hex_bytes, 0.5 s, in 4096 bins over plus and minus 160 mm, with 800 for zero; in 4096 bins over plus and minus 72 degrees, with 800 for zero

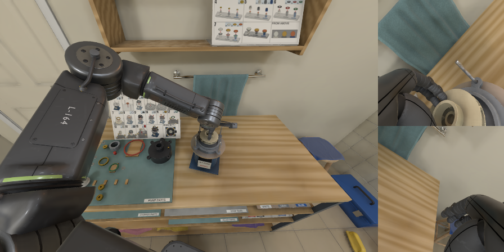R 478 228 146, 0 100 0, 31 0 95, 81, tips 13 -10 103, 18 89 104, 3 90 105, -11 90 102, -24 88 86. L 90 402 397, 0 100 -1, -13 -1 -99, 43, tips 13 -12 105, 20 -67 105, 6 -67 105, -8 -34 55, -18 -33 50. Base. Head 18 42. Camera 610, 0 67 74, 100 0 0

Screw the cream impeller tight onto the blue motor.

8008018008008008000008008008008008008008008008008008008008008008007FD8087FA8067FE6A17738008008008008008007F47FF7FE800800800800800800800800800800800
